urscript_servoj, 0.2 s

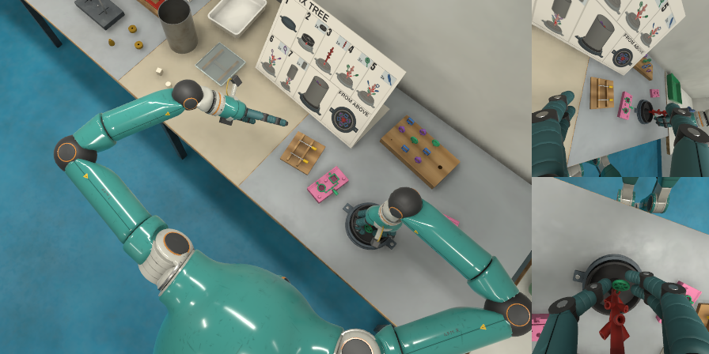R joints 111 76 -70 123 -72 87 158, 404 -167 87, -10 9 -99, -8 99 10, 22, tips 0 -21 146, 12 14 145, -12 22 147. L joints 71 99 -30 115 -57 48 -55, 519 210 200, 39 -68 -62, -14 -71 69, 126, tips 0 73 146, 12 -71 147, -12 -72 147. Torso joints 379. Base. Camera 67 -38 1236, 28 16 -95, 46 -89 -1
servoj([1.9295, 1.3309, -1.2207, 2.1509, -1.2567, 1.5120, 2.7550]) # right
rq_move(210) # right
set_thumb([0.000, -0.021, 0.146]) # right
set_index([0.012, 0.014, 0.145]) # right
set_middle([-0.012, 0.022, 0.147]) # right
servoj([1.2427, 1.7245, -0.5286, 2.0145, -0.9886, 0.8447, -0.9514]) # left
rq_move(0) # left
set_thumb([0.000, 0.073, 0.146]) # left
set_index([0.012, -0.071, 0.147]) # left
set_middle([-0.012, -0.072, 0.147]) # left
set_torso([0.379])
set_base([0.000, 0.000, 0.0000])

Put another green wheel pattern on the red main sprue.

rq_move(201) # right
set_thumb([0.000, -0.023, 0.146]) # right
set_index([0.012, 0.020, 0.146]) # right
set_middle([-0.012, 0.022, 0.146]) # right
